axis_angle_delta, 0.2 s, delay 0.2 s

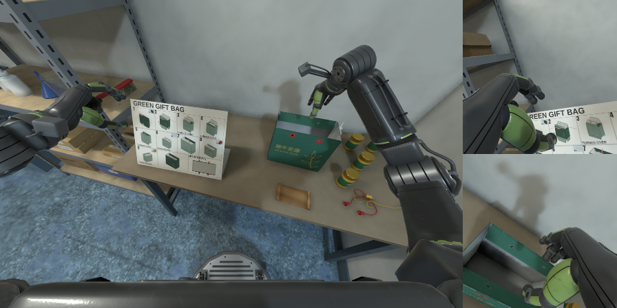R 595 -305 1050, -1 0 -100, 95 -30 -1, 64, tips 18 12 123, 23 106 124, 4 77 124, -13 82 122, -30 94 108. L 450 293 1153, 64 -33 -70, -77 -17 -62, 58, tips 15 -10 124, 24 -83 126, 6 -83 125, -10 -41 66, -22 -39 59. Base. Head 0 50. Camera 99 1 1391, 64 0 -77, 0 -100 0

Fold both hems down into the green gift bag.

right position: 0.5 0.0 -3.4; gripper: 6.1; thumb: -0.3 -0.2 0.2; index: -0.2 -2.1 0.1; middle: 0.0 0.7 0.1; ring: 0.0 0.2 0.0; little: 0.3 -0.7 0.1
left position: 0.0 0.0 0.0; rotation: -0.57 -0.82 -0.06 0.1; thumb: 0.0 0.0 0.1; index: 0.0 0.1 -0.1; middle: 0.0 0.1 0.0; ring: 0.0 0.0 -0.1; little: 0.0 0.0 0.0
head: 0.1 0.0
